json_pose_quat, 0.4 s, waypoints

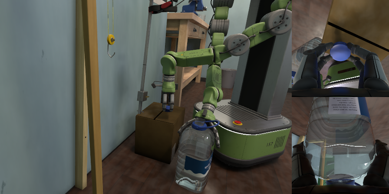R 421 169 225, 57 44 -69, -61 79 0, 126, tips 18 -87 139, 18 88 138, -18 87 139, -18 -87 139. L 473 -52 305, -2 2 -100, -39 -92 -1, 31, tips 19 23 145, 18 -24 146, -18 -28 146, -18 27 146. Camera 922 765 657, -35 -89 -31, -94 35 4
{"right": {"position": [0.421, 0.169, 0.225], "rotation": [0.371, -0.296, 0.871, 0.125], "gripper": 0.126, "thumb": [0.018, -0.087, 0.139], "index": [0.018, 0.088, 0.138], "middle": [-0.018, 0.087, 0.139], "ring": [-0.018, -0.087, 0.139]}, "left": {"position": [0.473, -0.052, 0.305], "rotation": [0.007, -0.979, 0.201, 0.011], "gripper": 0.031, "thumb": [0.019, 0.023, 0.145], "index": [0.018, -0.024, 0.146], "middle": [-0.018, -0.028, 0.146], "ring": [-0.018, 0.027, 0.146]}}

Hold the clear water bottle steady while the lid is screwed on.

{"right": {"position": [0.421, 0.170, 0.225], "thumb": [0.019, -0.082, 0.141], "index": [0.018, 0.078, 0.144], "middle": [-0.018, 0.078, 0.144], "ring": [-0.018, -0.078, 0.144]}, "left": {"position": [0.459, 0.030, 0.347], "rotation": [0.009, -0.990, 0.142, 0.016], "gripper": 0.016, "thumb": [0.019, -0.008, 0.129], "index": [0.018, 0.021, 0.119], "middle": [-0.018, 0.020, 0.120], "ring": [-0.018, -0.021, 0.118]}}
